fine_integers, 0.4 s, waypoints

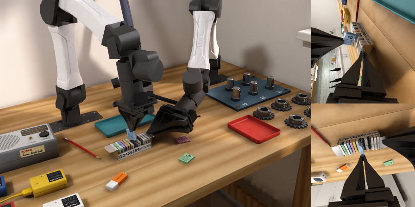R 324 -215 875, 19 3 -98, -3 100 2, 5. L 312 -148 832, 26 -88 -40, -9 39 -92, 6. Camera 1063 -596 1347, -76 48 -44, 54 84 -3
32365,-21455,87451,-428,29485,363,480,31179,-14762,83151,-3299,24662,-16176,616

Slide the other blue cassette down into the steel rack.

32539,-21515,86387,-399,29202,632,0,31179,-14758,83152,-3473,24823,-16127,269
